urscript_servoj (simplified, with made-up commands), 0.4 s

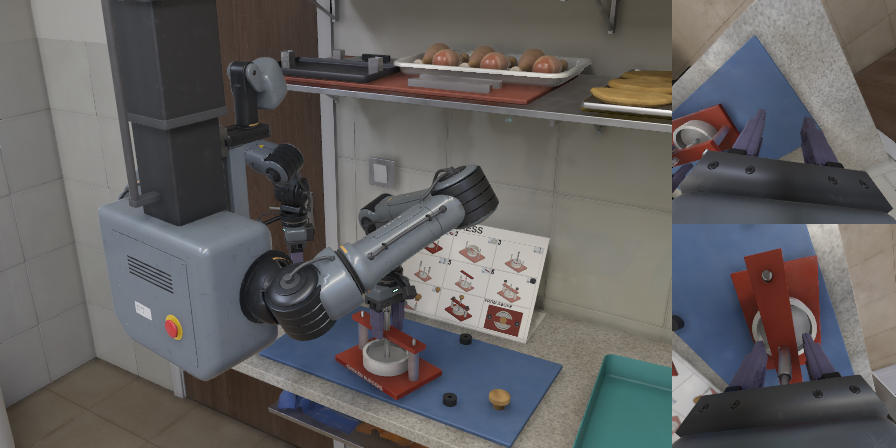R joints 118 27 -122 117 -63 14 95, 420 -128 120, 0 0 -100, -99 15 0, 51. L joints 124 34 -117 119 -70 21 134, 419 160 186, -1 0 -100, 62 78 0, 50. Torso joints 429. Base. Camera -685 -994 951, 68 63 -38, 67 -74 -3
right: servoj([2.0540, 0.4687, -2.1243, 2.0442, -1.0937, 0.2396, 1.6646])
right: rq_move(117)
left: servoj([2.1652, 0.5911, -2.0453, 2.0798, -1.2258, 0.3704, 2.3311])
left: rq_move(119)
set_torso([0.429])
set_base([0.000, 0.000, 0.0000])

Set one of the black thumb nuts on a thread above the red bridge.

right: servoj([2.1287, 0.5290, -2.1108, 2.0578, -1.1389, 0.3117, 1.5653])
left: servoj([2.1645, 0.5899, -2.0445, 2.0798, -1.2251, 0.3704, 2.3326])
set_base([0.000, 0.000, 0.0001])
